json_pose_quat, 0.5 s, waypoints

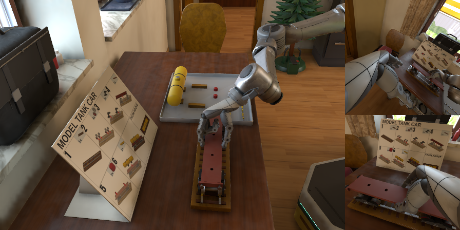R 818 77 94, 20 45 -87, 92 -39 0, 32, tips 13 17 134, 16 81 135, 7 49 67, -11 47 60. L 532 351 291, 31 -76 -57, -88 -45 12, 104, tips 9 10 133, 25 -112 135, 6 -113 135, -11 -113 131. Base. Camera 1066 740 707, -15 -80 -58, -97 22 -5
{"right": {"position": [0.818, 0.077, 0.094], "rotation": [0.138, -0.807, -0.532, -0.214], "gripper": 0.032, "thumb": [0.013, 0.017, 0.134], "index": [0.016, 0.081, 0.135], "middle": [0.007, 0.049, 0.067], "ring": [-0.011, 0.047, 0.060]}, "left": {"position": [0.532, 0.351, 0.291], "rotation": [0.287, 0.771, -0.436, 0.365], "gripper": 0.104, "thumb": [0.009, 0.010, 0.133], "index": [0.025, -0.112, 0.135], "middle": [0.006, -0.113, 0.135], "ring": [-0.011, -0.113, 0.131]}, "base": [0.000, 0.000, 0.000]}

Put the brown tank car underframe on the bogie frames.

{"right": {"position": [0.818, 0.077, 0.084], "rotation": [0.143, -0.807, -0.531, -0.217], "gripper": 0.017, "thumb": [0.012, 0.041, 0.129], "index": [0.019, 0.058, 0.130], "middle": [0.007, 0.049, 0.068], "ring": [-0.011, 0.045, 0.061]}, "left": {"position": [0.532, 0.350, 0.291], "rotation": [0.286, 0.771, -0.437, 0.365]}, "base": [0.000, 0.001, 0.000]}
